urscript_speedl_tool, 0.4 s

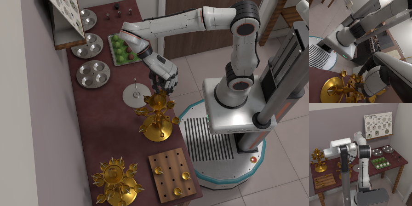R 36 1103 651, -4 91 -40, 98 -4 -20, 14, tips 20 42 176, 22 91 178, 9 64 89, -15 61 79, -32 59 72. Base. Camera 1358, 0 88 47, 100 0 0

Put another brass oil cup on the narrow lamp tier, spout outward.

speedl(in_tool([-0.002, -0.018, 0.009, 0.02, -0.01, 0.06]), a=5)
rq_move(255)
set_thumb([-0.002, -0.005, 0.000])
set_index([0.000, 0.000, 0.000])
set_middle([0.000, 0.000, 0.000])
set_ring([0.000, 0.000, 0.000])
set_little([0.000, 0.000, 0.000])
set_base([0.000, 0.000, 0.000])
